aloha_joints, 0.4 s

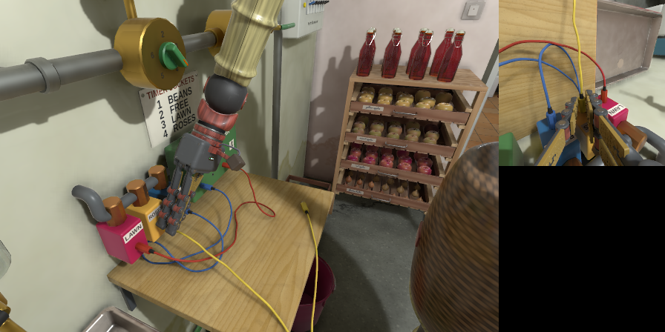R joints -13 46 5 104 -102 -32 117, 627 288 89, 14 56 -82, -12 83 54, 13. Torso joints 279. Camera 264 543 464, 48 -71 -52, -84 -55 -3
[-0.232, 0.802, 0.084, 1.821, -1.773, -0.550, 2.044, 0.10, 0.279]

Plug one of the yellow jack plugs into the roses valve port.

[-0.232, 0.805, 0.084, 1.798, -1.719, -0.532, 2.009, 0.00, 0.279]
